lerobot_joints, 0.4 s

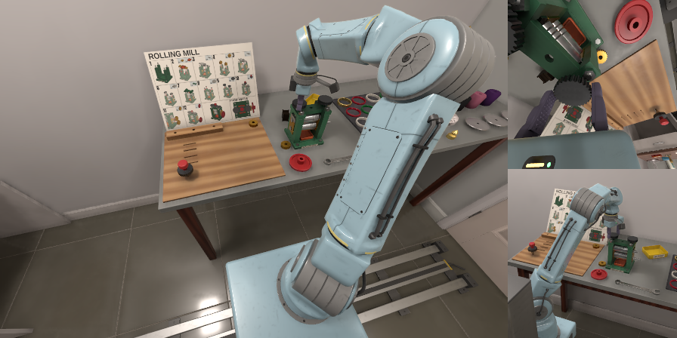R joints 48 28 49 90 -47 86 -85, 541 -130 177, 0 0 -100, -90 43 0, 57. Torso joints 375. Base. Camera 14 166 557, 61 -16 -78, -25 -97 0
{"j1.pos": 48.4, "j2.pos": 27.7, "j3.pos": 49.0, "j4.pos": 90.1, "j5.pos": -46.8, "j6.pos": 85.9, "j7.pos": -85.4, "grip.pos": 80, "t1.pos": 374.9, "forward.pos": 0.0, "left.pos": 0.0, "turn_left.pos": 0.0}

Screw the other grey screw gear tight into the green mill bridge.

{"j1.pos": 55.0, "j2.pos": 31.6, "j3.pos": 57.8, "j4.pos": 89.0, "j5.pos": -53.8, "j6.pos": 89.0, "j7.pos": -130.5, "grip.pos": 80, "t1.pos": 374.7, "forward.pos": 0.0, "left.pos": 0.0, "turn_left.pos": 0.0}
